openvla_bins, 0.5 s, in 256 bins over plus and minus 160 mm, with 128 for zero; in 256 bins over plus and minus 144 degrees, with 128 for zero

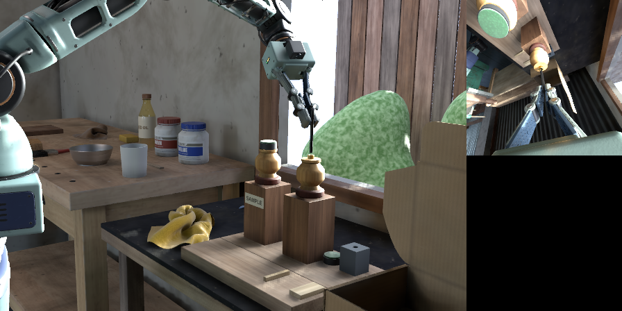R 153 -78 1151, 22 84 -50, 94 -5 34, 6. Base. Camera 1260, 1 -98 -19

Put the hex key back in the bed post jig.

129 123 127 128 129 128 1 128 128 128
